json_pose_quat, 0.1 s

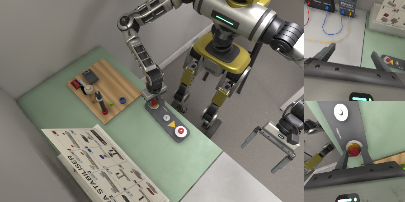R 403 -108 38, 0 0 -100, 96 -27 0, 39. L 428 383 245, 69 -6 -72, -10 -99 -1, 110. Base. Camera 824 224 1004, -38 -31 -87, -64 77 1
{"right": {"position": [0.403, -0.108, 0.038], "rotation": [0.000, 0.797, 0.604, 0.001], "gripper": 0.039}, "left": {"position": [0.428, 0.383, 0.245], "rotation": [0.012, 0.926, -0.051, 0.374], "gripper": 0.110}, "base": [0.000, 0.000, 0.000]}

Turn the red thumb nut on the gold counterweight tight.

{"right": {"rotation": [0.001, 0.634, 0.774, 0.001]}}
